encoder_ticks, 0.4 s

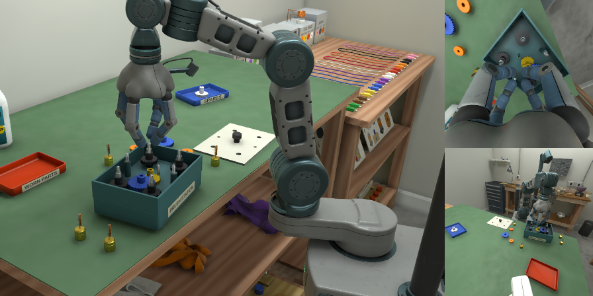R joints -10 -11 4 74 -2 102 -60, 528 152 1197, 0 0 -100, 12 99 0, 21, tips 0 -20 157, 20 0 157, 0 20 158, -20 0 157. Torso joints 594. Base. Camera 151 1064 1653, 21 -87 -44, -97 -26 5
1929,1921,2096,2889,2030,3205,1368,21,0,-20,157,20,0,157,0,20,158,-20,0,157,594,0,0,2048

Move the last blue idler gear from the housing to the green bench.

1871,1901,2111,2901,2043,3178,1433,21,0,-20,158,20,0,158,0,20,158,-20,0,158,594,0,0,2048
